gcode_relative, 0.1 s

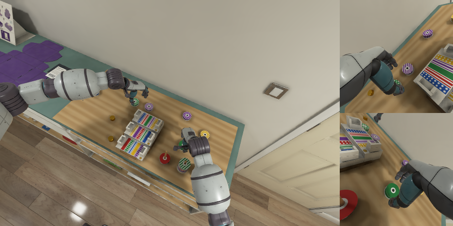R 717 -215 63, 0 -1 -100, 92 40 0, 73, tips 21 11 153, 30 104 155, 5 105 155. L 833 163 122, 0 0 -100, -93 37 0, 73, tips 22 -11 153, 30 -104 155, 5 -104 155. Base. Camera 280 -222 944, 55 16 -82, 42 -90 10

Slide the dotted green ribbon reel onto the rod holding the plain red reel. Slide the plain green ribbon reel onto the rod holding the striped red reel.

T1 G91 G1 X0.0 Y0.0 Z0.0 A0.0 B0.0 C0.0 S73.1
T2 G91 G1 X7.4 Y15.3 Z-13.5 A-0.3 B-0.5 C0.8 S73.5
